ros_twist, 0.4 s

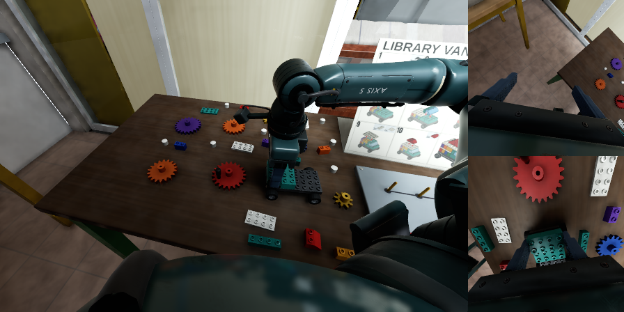R 324 -235 57, 1 0 -100, 86 -51 1, 63. L 369 401 340, 56 1 -83, 0 -100 -1, 110. Base. Head -24 46. Camera 103 -33 398, 64 -28 -72, -41 -91 0

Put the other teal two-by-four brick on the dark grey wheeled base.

right_twist: {linear: {x: -0.003, y: 0.001, z: -0.011}, angular: {x: 0.00, y: 0.00, z: 0.00}}
right_gripper: {position: 0.052}
left_twist: {linear: {x: 0.000, y: 0.000, z: 0.000}, angular: {x: 0.00, y: 0.00, z: 0.00}}
left_gripper: {position: 0.110}
cmd_vel: {linear: {x: 0.000, y: 0.000}, angular: {z: 0.000}}
head: {pan: 0.00, tilt: 0.00}
